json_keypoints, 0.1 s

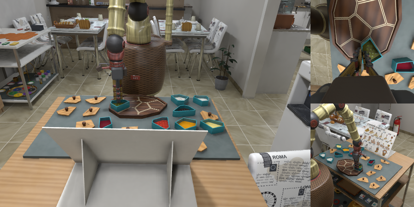R 506 -43 65, 0 0 -100, 96 28 0, 3. Base. Camera 1496 195 599, -87 -4 -48, -7 100 3
{"arm": {"points": [505.8, -42.0, 184.6, 494.5, -45.8, 64.7, 516.5, -39.4, 64.6]}, "base": [0.0, 0.0, 0.000]}

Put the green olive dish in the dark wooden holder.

{"arm": {"points": [506.2, -42.1, 184.1, 487.8, -48.2, 64.2, 524.4, -37.7, 64.1]}, "base": [0.2, 0.0, 0.000]}
